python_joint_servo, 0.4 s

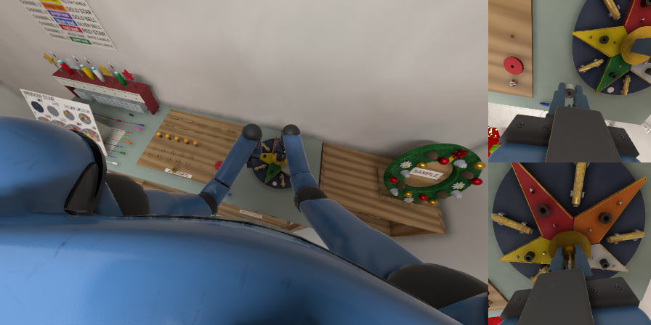R joints -18 29 57 0 -86 18, 577 -57 56, -1 0 -100, 0 -100 0, 23. L joints -17 10 98 0 -108 18, 475 93 131, 0 0 -100, 1 -100 0, 19. Torso joints 775. Base. Camera 92 17 881, 44 12 -89, 27 -96 0
right.servo_j([-0.309, 0.507, 0.987, 0.001, -1.499, 0.306])
right.gripper.move(0.023)
left.servo_j([-0.302, 0.178, 1.714, -0.003, -1.893, 0.307])
left.gripper.move(0.019)
torso.move(0.775)
base.move(0.000, 0.000, 0.000)

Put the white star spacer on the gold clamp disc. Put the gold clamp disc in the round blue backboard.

right.servo_j([-0.309, 0.521, 0.926, 0.001, -1.453, 0.306])
right.gripper.move(0.036)
left.servo_j([-0.301, 0.180, 1.712, -0.003, -1.893, 0.307])
left.gripper.move(0.000)
